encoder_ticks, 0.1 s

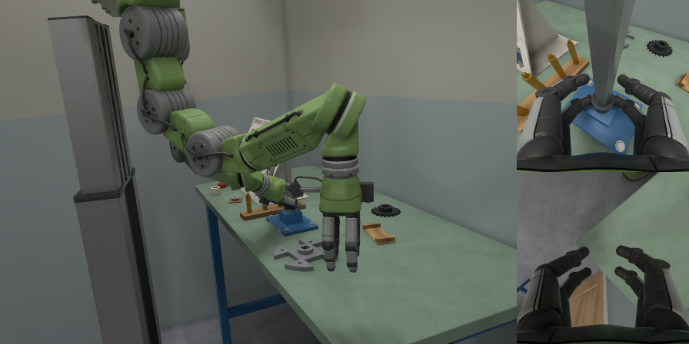R joints 49 3 45 65 120 148 6, 382 -540 149, 0 0 -100, 41 91 0, 38, tips 18 -27 146, 18 27 147, -18 27 147, -18 -27 147. L joints -64 -7 25 72 -10 -130 -124, 403 5 84, 63 57 -53, 67 -74 0, 39, tips 18 28 147, 18 -27 147, -18 -22 146, -18 23 146. Torso joints 786. Base. Camera 168 -1189 485, 12 96 -25, 99 -14 -8
2601,2087,2556,2783,3416,3728,2112,38,18,-27,146,18,27,147,-18,27,147,-18,-27,147,1319,1970,2329,2863,1930,574,635,39,18,28,147,18,-27,147,-18,-22,146,-18,23,146,786,0,0,2048

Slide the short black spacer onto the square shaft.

2603,2085,2557,2783,3416,3728,2110,38,18,-27,147,18,27,147,-18,26,147,-18,-27,147,1316,1969,2331,2865,1935,567,640,49,18,33,147,18,-33,147,-18,-4,136,-18,4,135,786,0,0,2048
